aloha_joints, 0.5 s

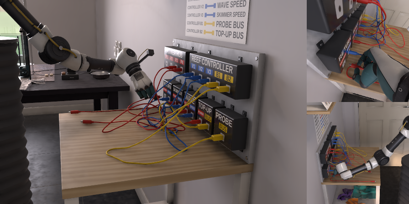R joints 29 17 48 -31 -79 138, 489 -538 44, 37 -31 -88, -64 -77 0, 1, tips 19 34 106, 19 56 108, 7 45 63, -10 43 56, -22 42 51. Torso joints 454. Base. Camera -513 -1307 373, 76 59 -26, 62 -79 1
[0.504, 0.296, 0.846, -0.549, -1.387, 2.402, 0.01, 0.019, 0.034, 0.106, 0.019, 0.056, 0.108, 0.007, 0.045, 0.063, -0.010, 0.043, 0.056, -0.022, 0.042, 0.051, 0.454, 0.000, 0.000, 0.000]

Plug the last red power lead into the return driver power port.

[0.537, 0.301, 0.778, -0.555, -1.339, 2.399, 0.00, 0.019, 0.040, 0.103, 0.020, 0.049, 0.104, 0.007, 0.046, 0.062, -0.010, 0.043, 0.055, -0.022, 0.042, 0.051, 0.454, 0.000, 0.000, 0.000]
